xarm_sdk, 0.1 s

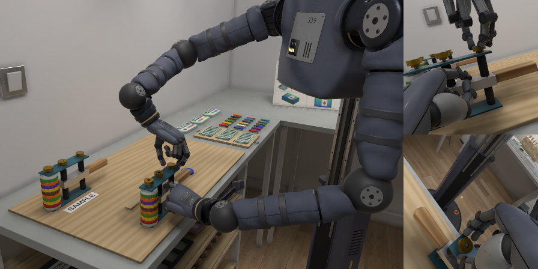R 424 -127 996, 0 1 -100, -94 34 0, 29, tips 15 25 125, 24 68 126, 6 69 126, -10 40 66, -22 39 59. L 416 -59 892, 4 -69 -72, -64 54 -55, 0, tips 33 -78 94, 28 -110 121, 6 -40 64, -10 -37 59, -22 -38 54. Camera 623 767 1423, -29 -89 -35, -96 29 4
right.set_servo_cartesian([424.2, -126.7, 996.2, 179.9, 0.6, -109.6])
right.set_gripper_position(256)
right.move_thumb(15.2, 24.6, 124.6)
right.move_index(23.6, 68.5, 125.6)
right.move_middle(6.0, 68.7, 125.5)
right.move_ring(-10.1, 40.2, 65.9)
right.move_little(-21.8, 38.9, 59.2)
left.set_servo_cartesian([416.0, -59.3, 892.3, -143.0, -25.0, -147.7])
left.set_gripper_position(0)
left.move_thumb(32.5, -78.3, 94.3)
left.move_index(28.5, -109.9, 120.9)
left.move_middle(5.5, -40.1, 63.9)
left.move_ring(-9.7, -37.3, 58.8)
left.move_little(-22.2, -37.6, 54.5)

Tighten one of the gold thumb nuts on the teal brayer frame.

right.set_servo_cartesian([425.6, -126.6, 995.1, 180.1, -0.1, -81.1])
right.set_gripper_position(258)
right.move_thumb(15.1, 24.0, 124.6)
right.move_index(23.6, 68.1, 125.2)
right.move_ring(-10.3, 40.7, 65.5)
right.move_little(-21.2, 38.8, 58.9)
left.set_servo_cartesian([413.5, -56.2, 877.9, -146.1, -25.0, -146.5])
left.move_thumb(32.9, -78.1, 94.3)
left.move_index(21.0, -80.9, 125.8)
left.move_middle(5.6, -40.1, 63.8)
left.move_ring(-9.7, -37.4, 58.6)
left.move_little(-21.6, -36.8, 54.8)
